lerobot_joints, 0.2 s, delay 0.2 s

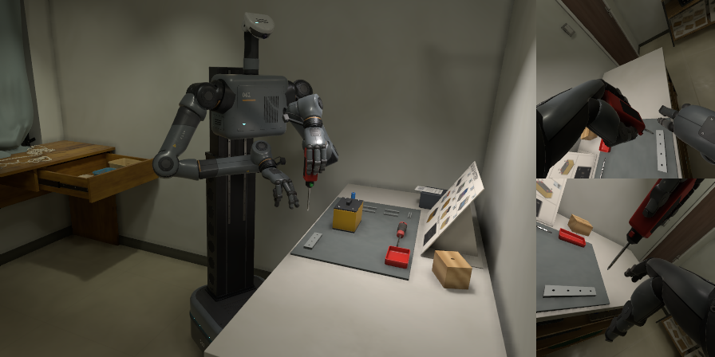R joints 5 39 -65 130 -33 -82 80, 412 -71 148, 30 -2 -95, 95 -9 30, 96, tips 17 -13 122, 29 106 123, 6 107 125, -13 40 66. L joints 30 14 -41 125 14 -101 33, 479 -25 286, 0 1 -100, -89 45 0, 36, tips 17 -21 123, 26 -73 125, 6 -73 125, -14 -67 121. Torso joints 691. Base. Camera 1456 -849 613, -80 54 -28, 55 83 3
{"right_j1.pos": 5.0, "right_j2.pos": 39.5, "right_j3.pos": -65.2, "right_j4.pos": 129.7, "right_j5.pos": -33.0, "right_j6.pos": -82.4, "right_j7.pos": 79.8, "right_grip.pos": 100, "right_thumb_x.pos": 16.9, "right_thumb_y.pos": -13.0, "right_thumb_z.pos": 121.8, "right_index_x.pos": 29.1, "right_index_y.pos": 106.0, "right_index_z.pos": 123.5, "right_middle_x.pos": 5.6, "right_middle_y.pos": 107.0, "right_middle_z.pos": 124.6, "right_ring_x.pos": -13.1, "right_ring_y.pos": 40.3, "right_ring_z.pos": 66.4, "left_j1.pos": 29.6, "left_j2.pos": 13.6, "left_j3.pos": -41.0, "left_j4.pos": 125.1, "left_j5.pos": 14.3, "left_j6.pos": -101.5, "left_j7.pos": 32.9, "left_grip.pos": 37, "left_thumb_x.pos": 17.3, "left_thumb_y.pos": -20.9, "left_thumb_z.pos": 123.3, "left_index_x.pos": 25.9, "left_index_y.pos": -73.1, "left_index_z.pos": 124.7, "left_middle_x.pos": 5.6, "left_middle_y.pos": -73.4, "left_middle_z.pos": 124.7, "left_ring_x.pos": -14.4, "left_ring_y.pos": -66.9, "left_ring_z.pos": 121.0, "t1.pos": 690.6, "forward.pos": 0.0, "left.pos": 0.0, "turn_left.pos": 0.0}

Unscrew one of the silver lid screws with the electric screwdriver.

{"right_j1.pos": 5.0, "right_j2.pos": 39.5, "right_j3.pos": -65.1, "right_j4.pos": 129.6, "right_j5.pos": -33.0, "right_j6.pos": -82.2, "right_j7.pos": 79.9, "right_grip.pos": 100, "right_thumb_x.pos": 16.8, "right_thumb_y.pos": -12.6, "right_thumb_z.pos": 122.0, "right_index_x.pos": 29.1, "right_index_y.pos": 105.9, "right_index_z.pos": 123.5, "right_middle_x.pos": 5.6, "right_middle_y.pos": 106.9, "right_middle_z.pos": 124.6, "right_ring_x.pos": -13.0, "right_ring_y.pos": 40.3, "right_ring_z.pos": 66.3, "left_j1.pos": 29.8, "left_j2.pos": 13.5, "left_j3.pos": -41.0, "left_j4.pos": 125.0, "left_j5.pos": 14.3, "left_j6.pos": -101.7, "left_j7.pos": 32.9, "left_grip.pos": 22, "left_thumb_x.pos": 20.4, "left_thumb_y.pos": -52.0, "left_thumb_z.pos": 113.3, "left_index_x.pos": 24.0, "left_index_y.pos": -51.7, "left_index_z.pos": 118.7, "left_middle_x.pos": 5.6, "left_middle_y.pos": -59.4, "left_middle_z.pos": 119.7, "left_ring_x.pos": -14.6, "left_ring_y.pos": -66.8, "left_ring_z.pos": 121.0, "t1.pos": 690.7, "forward.pos": -5.1, "left.pos": -0.6, "turn_left.pos": 14.0}
